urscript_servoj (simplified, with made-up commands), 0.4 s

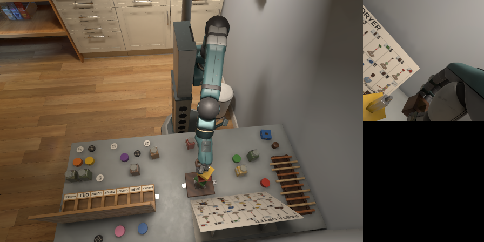R joints 106 30 76 32 -14, -120 -661 371, -16 -6 -98, -9 -99 7, 25, tips 16 25 125, 21 65 125, 5 66 125. Torso joints 696. Base. Camera -248 -893 1115, 9 50 -86, 99 -13 3
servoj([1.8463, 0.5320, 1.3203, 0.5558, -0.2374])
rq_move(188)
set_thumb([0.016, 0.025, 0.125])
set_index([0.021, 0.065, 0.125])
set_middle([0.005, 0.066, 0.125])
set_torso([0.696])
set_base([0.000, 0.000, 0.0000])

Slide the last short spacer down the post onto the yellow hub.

servoj([1.8246, 0.5316, 1.3125, 0.5820, -0.2441])
rq_move(226)
set_thumb([0.016, 0.039, 0.122])
set_index([0.021, 0.057, 0.123])
set_middle([0.004, 0.061, 0.124])
set_base([0.000, 0.000, 0.0001])
